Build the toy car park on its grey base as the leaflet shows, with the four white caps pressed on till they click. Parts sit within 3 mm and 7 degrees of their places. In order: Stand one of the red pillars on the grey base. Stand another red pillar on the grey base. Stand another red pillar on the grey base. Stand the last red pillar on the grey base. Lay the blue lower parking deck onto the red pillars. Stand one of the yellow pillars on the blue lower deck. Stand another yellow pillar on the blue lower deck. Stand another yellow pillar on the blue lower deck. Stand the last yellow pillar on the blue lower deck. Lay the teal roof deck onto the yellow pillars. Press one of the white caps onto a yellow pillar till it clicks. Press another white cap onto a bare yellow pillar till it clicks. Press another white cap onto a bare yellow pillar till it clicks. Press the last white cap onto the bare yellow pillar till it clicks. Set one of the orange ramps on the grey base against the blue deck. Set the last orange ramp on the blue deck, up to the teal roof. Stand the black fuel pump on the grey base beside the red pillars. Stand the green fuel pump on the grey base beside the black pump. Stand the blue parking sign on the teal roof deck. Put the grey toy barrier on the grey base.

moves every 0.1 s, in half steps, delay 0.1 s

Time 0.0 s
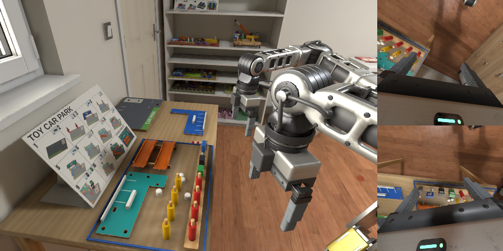C531 R548605419500600500520500402110e611550454 L539586322500600500521500402110e583541266

hold
B500500498
B500500492
B500500484
B500500476
B500500469
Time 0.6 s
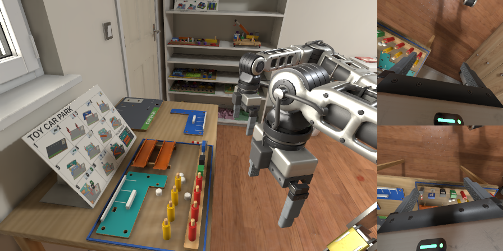C531 R551605423500600500516500401110e616550455 L538586327500600500516500401110e580541269

R502500501 L499500502 B500500461
B500500454
L501500503 B500500447
R501500503 B500500442
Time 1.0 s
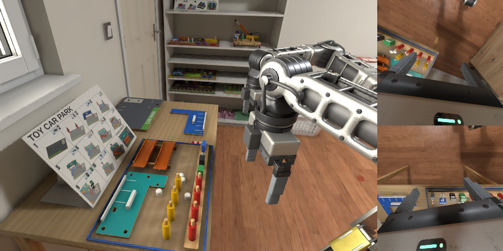C531 R565605436500600500503500400110e633550459 L539586342500600500503500400110e573541279

B500500436
B500500431
B500500426
B500500423
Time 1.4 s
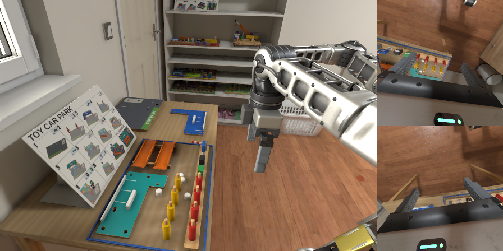C531 R585605450500600500486500401110e660551461 L542586362500600500486500401110e564541297

B500500420
B500500417
B500500416
L502500501 B500500415
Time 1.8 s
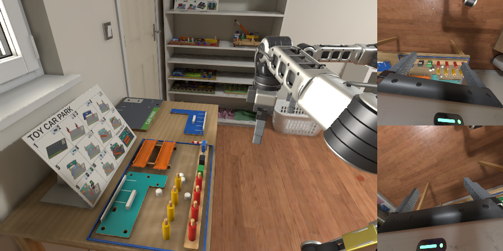C531 R615605464500600500462500407110e691551456 L553586388500600500462500407110e558541320

B500500415
B500500416
B500500418
B500500420
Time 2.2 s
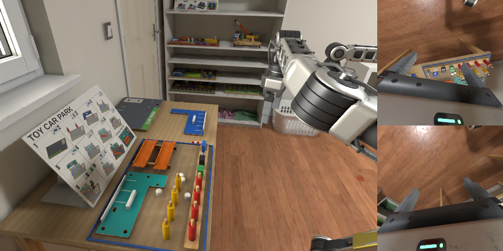C531 R654605470500600500438500422110e721551443 L573586414500600500438500421110e559541345

B500500423
B500500427
B500500431
B500500436
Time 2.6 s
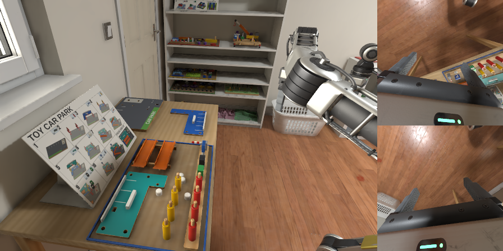C531 R684605466500600500422500437110e744551426 L594586430500600500422500437110e564541365

B500500442
L498500499 B500500448
B500500454
B500500461
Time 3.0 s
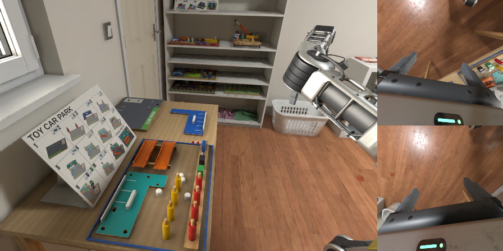C531 R703605461500600500414500449110e758551410 L608586438500600500414500449110e570541379

R498500499 B500500469
L497500501 B500500477
B500500485
R497500501 L498500499 B500500493
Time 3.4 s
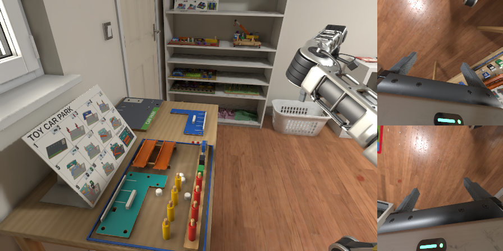C531 R714605456500600500410500457110e763551403 L618586442500600500410500457110e574542385

B503500498
R500500500 B508500500
B516500500
B525500500
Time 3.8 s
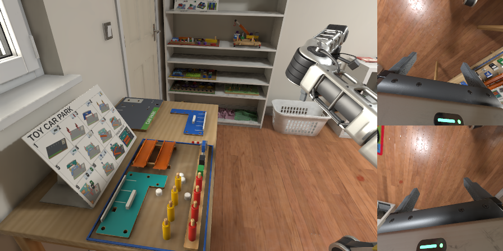C531 R714605458500600500410500457110e762550405 L617586443500600500410500457110e573542388

B533500500
B540500500
B546500500
B552500500
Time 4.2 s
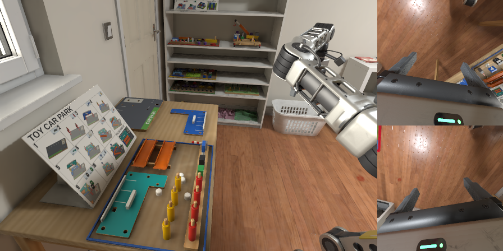C531 R706605473500600500410500457110e755550420 L610586459500600500410500457110e566541403

B558500500
B563500501
B566500501
B569500500
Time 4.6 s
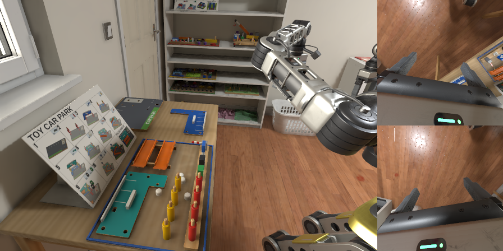C531 R696605494500600500410500457110e744550444 L600586480500600500410500457110e554541427

B571500500
B572500500
B572500501
R500500500 B572500500
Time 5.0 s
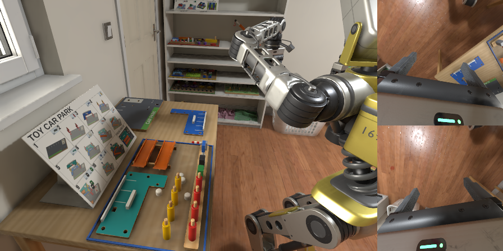C531 R683605522500600500410500457110e730550472 L587586507500600500410500457110e541541454

B570500500
B568500500
B564500501
B560500501
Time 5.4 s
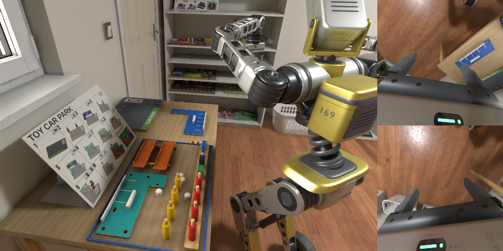C531 R670605549500600500410500457110e718550498 L574586534500600500410500457110e529541481

B555500500
B550500500
B544500500
B537500500
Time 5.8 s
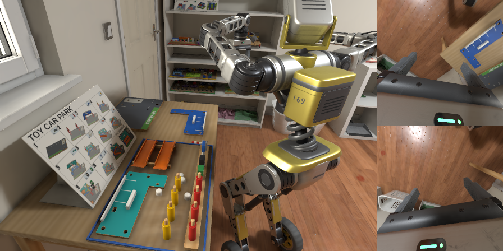C531 R660605570500600500410500457110e708550518 L564586555500600500410500457110e519542500

B529500500
B522500500
B514500500
hold
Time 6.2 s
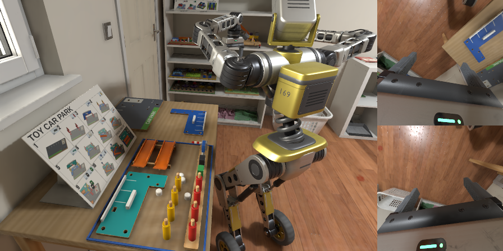C531 R655605580500600500410500457110e704550527 L559586566500600500410500457110e515542510

B501500500
B501500500
B502500500
B504500500
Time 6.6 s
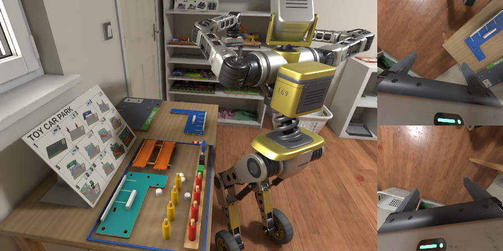C531 R655605581500600500410500457110e704550528 L559586566500600500410500457110e515542510

B505500500
B505500500
B506500500
B507500500
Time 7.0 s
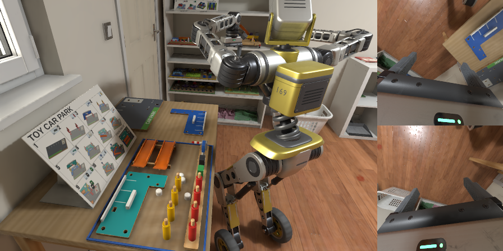C531 R654605583500600500410500457110e703550530 L558586568500600500410500457110e514542512

B508500500
B508500500
B508500500
B509500500
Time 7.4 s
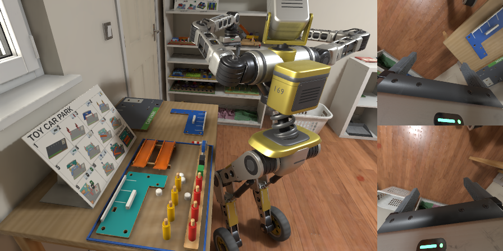C531 R652605586500600500410500457110e701550533 L556586571500600500410500457110e512541515

B510500500
B510500500
B510500500
B511500500
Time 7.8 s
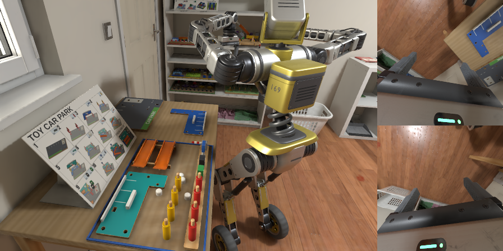C531 R651605589500600500410500457110e700550537 L554586575500600500410500457110e510542519

B511500500
B511500500
B511500500
B511500500
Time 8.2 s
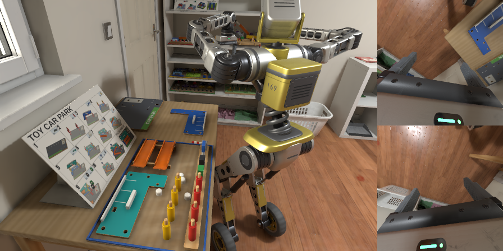C531 R649605594500600500410500457110e697550541 L552586579500600500410500457110e508542523

B511500501
B510500501
B510500500
B510500499
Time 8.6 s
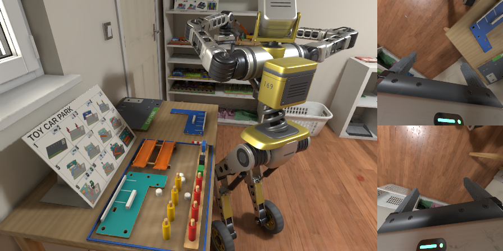C531 R647605598500600500410500457110e695550545 L550586583500600500410500456110e506542527

B509500500
B509500500
B508500500
B507500500
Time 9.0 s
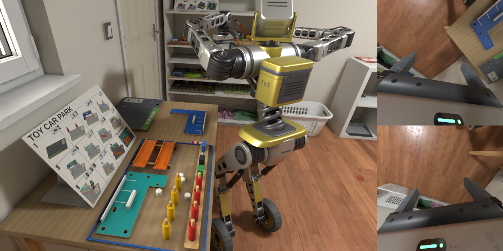C531 R645605602500600500410500457110e694550548 L549586587500600500410500457110e505541531

B506500500
B506500500
B505500500
B504500500
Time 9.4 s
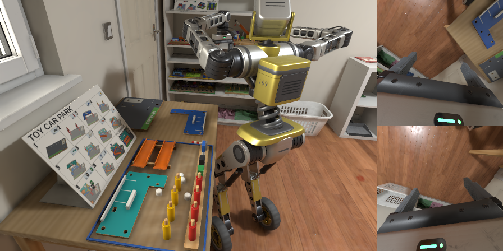C531 R644605604500600500410500457110e693550551 L548586589500600500410500457110e504542533

B503500500
hold
B502500500
hold
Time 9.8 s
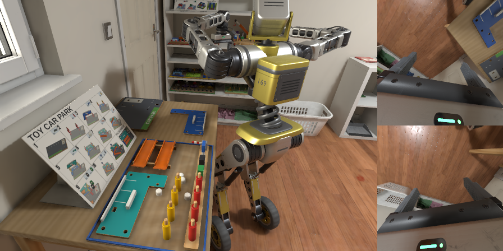C531 R643605605500600500410500457110e692550552 L547586590500600500410500457110e503542534

hold
hold
hold
hold
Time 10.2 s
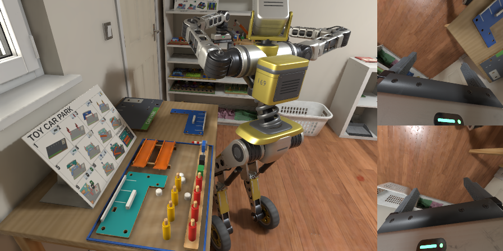C531 R643605605500600500410500457110e692550552 L547586590500600500410500457110e503542534

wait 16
B498500509
B495500525
R498500499 L498500499 B492500541
B491500548
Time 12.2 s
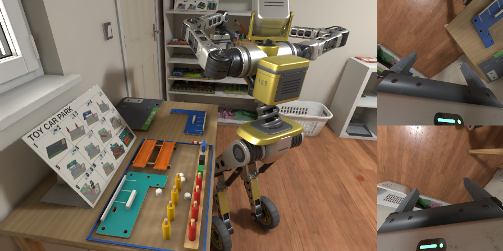C531 R636605607500600500413500451110e688550557 L541586586500600500413500451110e501542527

R497500501 L498500499 B492499543
B495499528
R502500501 L502500501 B498500511
L504500502 B500500505
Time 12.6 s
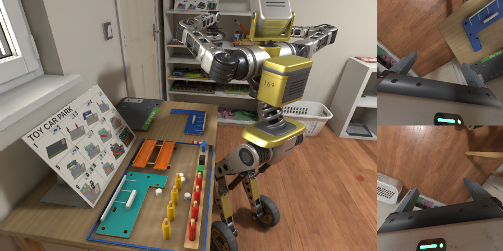C531 R625605609500600500418500443110e682549564 L532586580500600500418500443110e498542517

L502500501 B500500509
B500500517
R500500500 B500500523
L498500499 B500500530
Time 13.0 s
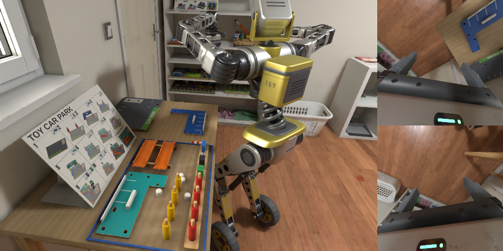C531 R619605611500600500420500440110e678550568 L528586577500600500420500440110e496542513

R500500500 B500500536
L498500499 B500500541
B500500546
R497500501 B500500552
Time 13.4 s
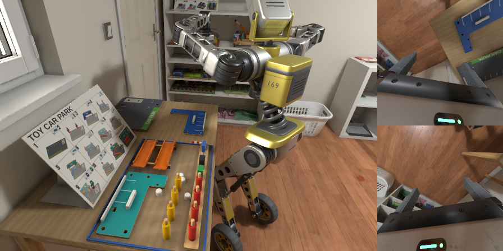C531 R606605613500600500427500432110e666550579 L518586571500600500427500432110e492542502

B500500557
B500500561
B500500565
B500500569
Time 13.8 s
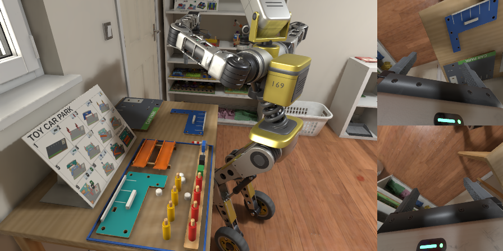C531 R582605615500600500439500420110e646549591 L503586558500600500440500420110e489542485

L498500499 B500500573
B500500577
B500500579
B500500581
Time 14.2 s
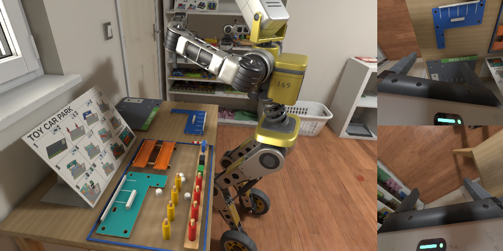C531 R551605610500600500458500409110e619549602 L487586537500600500459500409110e490542463

B500500583
B500500585
R498500499 L501500498 B500500587
B500500587
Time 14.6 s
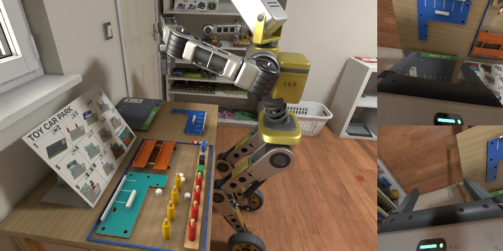C531 R519605598500600500482500402110e586549606 L475586511500600500482500402110e496542439

B500500587
B500500587
B500500586
B500500585
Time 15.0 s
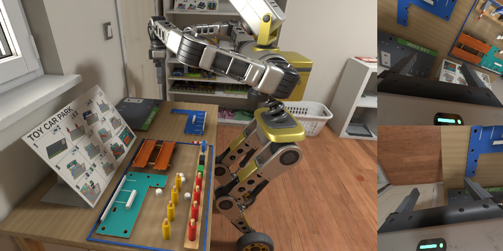C531 R487605573500600500511500401110e553548602 L470586477500600500512500401110e509542417

B500500583
B500500582
B500500579
B500500576
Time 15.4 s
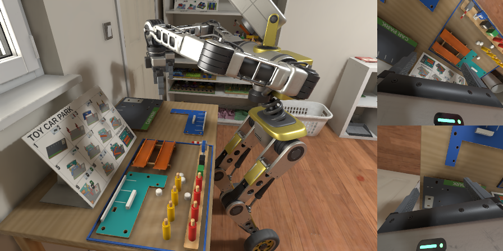C531 R466605546500600500535500406110e524548590 L473586449500600500535500406110e525542400

B500500573
B500500569
L499500502 B500500565
R502500501 B500500561
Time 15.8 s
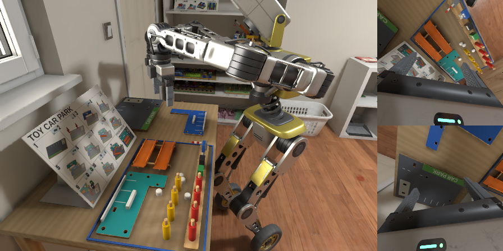C531 R456605523500600500552500414110e501548575 L480586428500600500552500415110e542542389

B500500556
B500500551
R499500502 B500500546
B500500541
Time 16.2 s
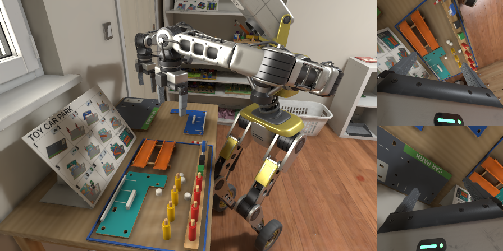C531 R450605499500600500566500425110e487549561 L490586410500600500566500425110e557542384

B500500535
B500500529
B500500523
L499500502 B500500517
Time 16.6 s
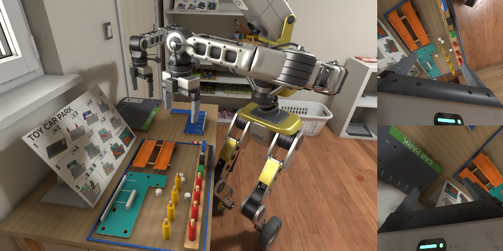C531 R448605487500600500573500431110e480549551 L497586402500600500573500432110e565542381

R501500503 B500500511
hold
hold
hold
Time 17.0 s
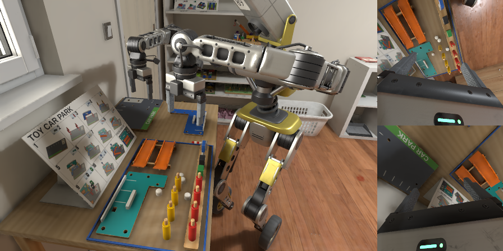C531 R448605484500600500574500433110e479550550 L498586400500600500574500433110e567542381

hold
hold
R500504500 L500504500
R500516500e500516500 L500516500e500516500
R500534500e500534500 L500534500e500534500
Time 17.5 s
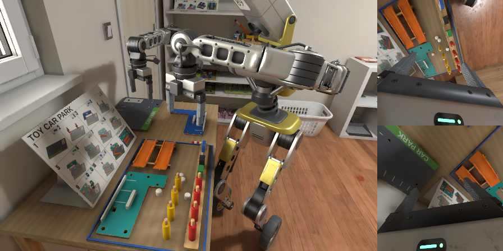C531 R448606484500600500574500433110e479551550 L498588401500600500574500433110e567543381

R500546500e500544500 L500546500e500546500
R500548500e500546500 L500548500e500546500
R500542500e500544500 L500542500e500544500
R500530500e500536500 L500530500e500534500
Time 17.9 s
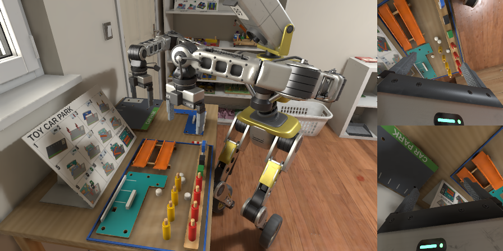C531 R448615484500600500574500433110e479561550 L498597401500600500574500433110e567553381

R500514500 L500514500e502516501
hold
L500500500
hold
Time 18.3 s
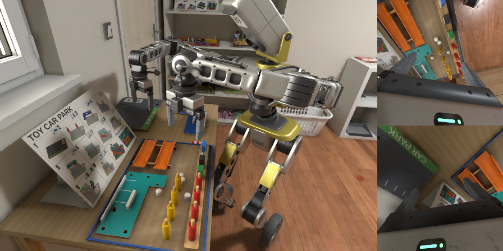C531 R448618484500600500574500433110e479563550 L498599401500600500574500433110e567554381

hold
R503502499500500500460 L504500488500498500500
R504500500500500500460 L508500470500494500500
R512500499500500500460 L519502445500486500500
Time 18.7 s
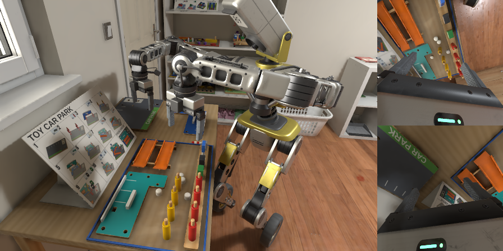C531 R449618484500600500574500433080e479564550 L499599398500600500575500434110e568555380

R517500497500500500460 L528502422500480500500
R521500497500500500468 L539500403500476500500
R526500497 L547500392500472500500
R529500496e504496504 L555500389500472500500e557500461
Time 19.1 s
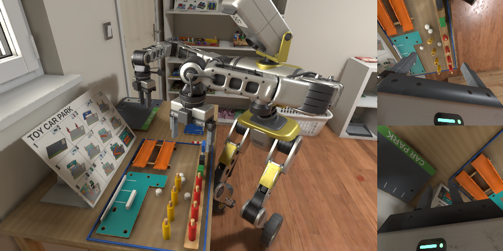C531 R454618483500600500574500433038e479567551 L507599375500600500587500451110e577556372

R530500497e509474504 L561500392500472500500e560498465
R530500497e509474504 L567498397500472500500
R530500497e506488505 L572500400500472500500
R530500497 L577500404498472499500
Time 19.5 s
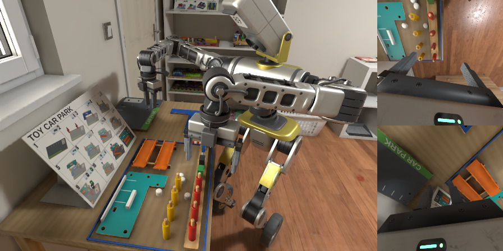C531 R459618483500600500574500433038e481563552 L519599355499600501594501467110e590556364

R530500497 L581500409498470499500
R530500497 L588502414500470500500
R529500496 L591502416500472500500
R530500497 L596500423500472500500e567502486
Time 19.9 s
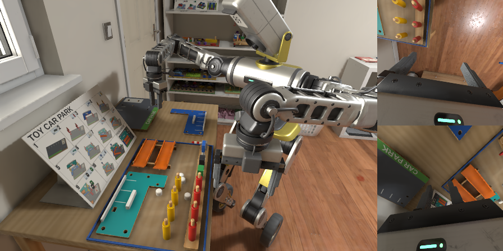C531 R466618482500600500574500433038e482561553 L537599336499600500599501488110e605559359

R529500496 L597498430499472497500e566500493
R524498496 L590498440498474499500e561504495
R519500498 L580500451500478500500e553504497
R513500500 L559500467500484500500
